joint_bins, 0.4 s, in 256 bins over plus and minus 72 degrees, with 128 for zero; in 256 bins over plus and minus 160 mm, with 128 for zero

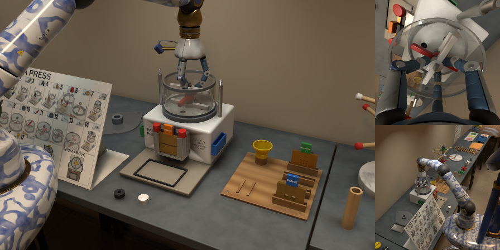R joints 32 47 -8 61 5 74 -25, 523 -346 216, -5 1 -100, 97 -25 -5, 29, tips 0 -25 145, 17 11 144, -19 11 145. Torso joints 571. Base. Camera -490 -583 654, 85 21 -48, 23 -97 -2

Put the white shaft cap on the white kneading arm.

128 121 128 130 127 133 127 67 128 126 129 132 130 129 125 130 129 128 128 128 128
